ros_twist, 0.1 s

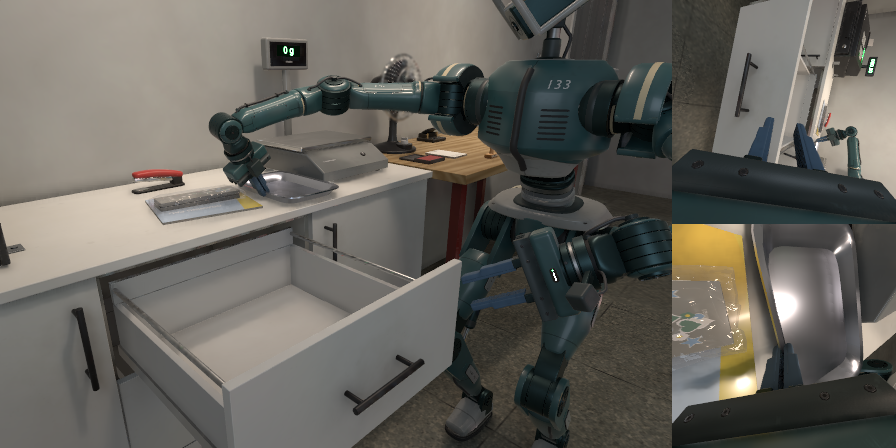R 452 -528 256, -54 -12 -83, -84 3 54, 3. L 585 157 264, 34 -83 -45, -1 -48 88, 29. Camera 1128 421 566, -67 -67 -33, -71 71 0

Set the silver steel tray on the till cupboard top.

right_twist: {linear: {x: 0.007, y: 0.000, z: 0.005}, angular: {x: 0.00, y: 0.00, z: 0.00}}
right_gripper: {position: 0.015}
left_twist: {linear: {x: 0.000, y: 0.000, z: 0.000}, angular: {x: 0.00, y: 0.00, z: 0.00}}
left_gripper: {position: 0.029}
